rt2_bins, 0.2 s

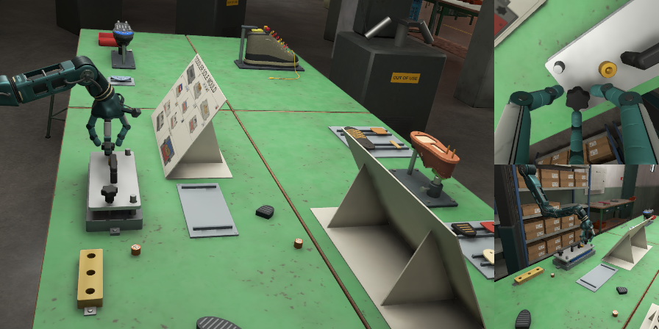R 516 -233 104, 0 0 -100, -95 31 0, 50, tips 0 -33 152, 29 17 153, -29 17 153. Base. Camera -486 -1200 746, 80 40 -44, 49 -86 11

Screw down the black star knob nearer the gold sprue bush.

0 127 128 128 128 129 185 169 128 128 128 127 128 128 128 128 128 128 128 128
